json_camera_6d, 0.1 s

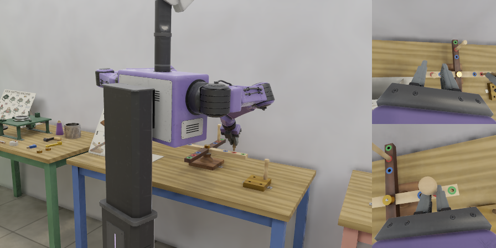R 253 96 1812, 27 68 68, 87 13 -48, 16. L -17 -119 1958, 34 71 62, 78 15 -61, 36. Base. Camera 636, 3 -98 -22
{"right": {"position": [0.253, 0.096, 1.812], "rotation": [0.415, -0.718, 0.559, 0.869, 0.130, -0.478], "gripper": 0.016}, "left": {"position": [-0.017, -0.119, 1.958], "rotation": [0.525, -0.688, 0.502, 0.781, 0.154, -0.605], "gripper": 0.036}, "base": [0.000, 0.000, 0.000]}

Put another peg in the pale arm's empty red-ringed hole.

{"right": {"position": [0.253, 0.100, 1.814], "rotation": [0.414, -0.720, 0.557, 0.869, 0.130, -0.478], "gripper": 0.000}, "left": {"position": [-0.018, -0.119, 1.957], "rotation": [0.525, -0.688, 0.501, 0.781, 0.154, -0.605], "gripper": 0.036}, "base": [0.000, 0.000, 0.000]}
